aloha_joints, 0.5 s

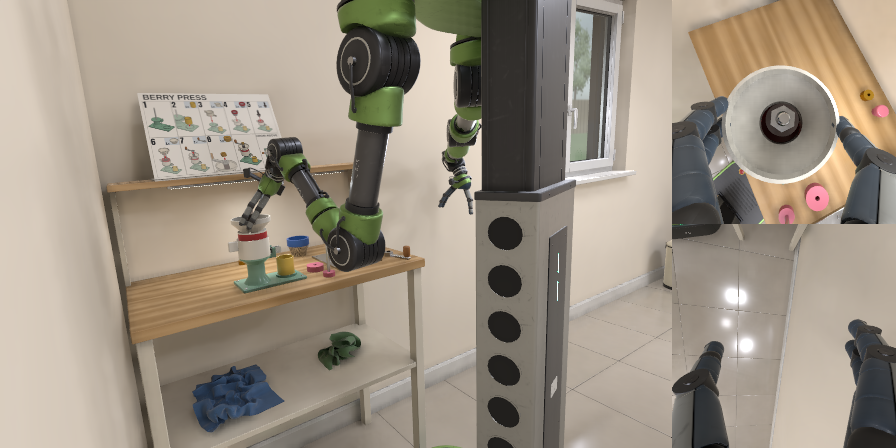R joints 57 67 15 159 105 122, 424 -768 975, 16 14 -98, 99 -7 16, 126, tips 0 -75 146, 12 74 147, -12 74 147. L joints -8 9 127 4 -86 131, 577 207 1082, 40 39 -83, 70 -72 0, 106, tips 0 61 146, 12 -63 147, -12 -63 147. Torso joints 670. Base. Camera -379 835 1255, 69 -70 -18, -72 -69 -7
[-0.132, 0.154, 2.224, 0.065, -1.494, 2.280, 0.84, 0.000, 0.061, 0.146, 0.012, -0.063, 0.147, -0.012, -0.063, 0.147, 0.998, 1.161, 0.253, 2.777, 1.838, 2.130, 1.00, 0.000, -0.075, 0.146, 0.012, 0.074, 0.147, -0.012, 0.074, 0.147, 0.670, 0.000, 0.000, 0.000]

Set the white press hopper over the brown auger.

[-0.138, 0.164, 2.235, 0.061, -1.516, 2.287, 0.97, 0.000, 0.072, 0.145, 0.012, -0.070, 0.147, -0.012, -0.071, 0.147, 0.998, 1.162, 0.252, 2.777, 1.837, 2.130, 1.00, 0.000, -0.075, 0.146, 0.012, 0.074, 0.147, -0.012, 0.074, 0.147, 0.670, 0.000, 0.000, 0.000]
